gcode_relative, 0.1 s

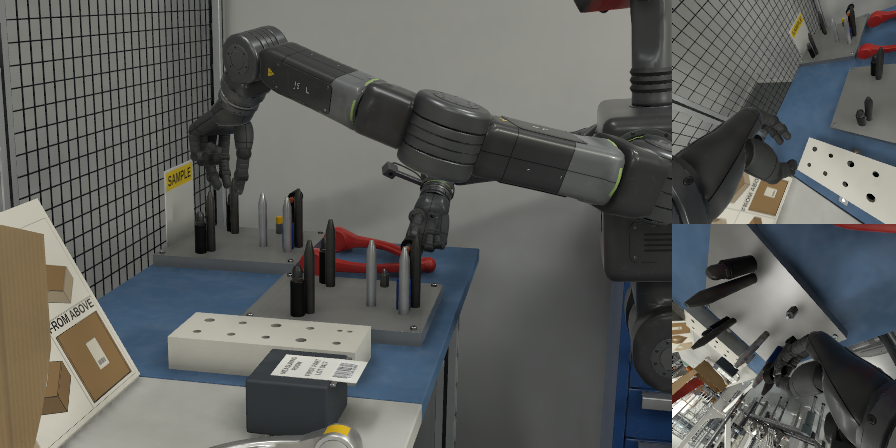R 403 -118 127, -2 100 3, 17 4 -98, 2, tips 15 38 124, 24 56 125, 5 55 125, -10 43 56, -22 42 51. L 633 218 283, 0 0 -100, -76 65 0, 32, tips 15 -23 124, 24 -70 126, 6 -71 125, -10 -40 66, -21 -39 59. Base. Camera 157 1599 562, 21 -95 -23, -98 -22 0

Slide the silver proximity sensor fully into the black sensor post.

T1 G91 G1 X0.0 Y0.0 Z0.0 A0.0 B0.0 C0.0 S4.0
T1 M100 (thumb) 0.0 -10.3 2.9
T1 M100 (index) 1.2 5.9 1.8
T1 M100 (middle) 0.0 5.9 2.2
T2 G91 G1 X0.0 Y0.0 Z0.0 A0.0 B0.0 C0.0 S31.5
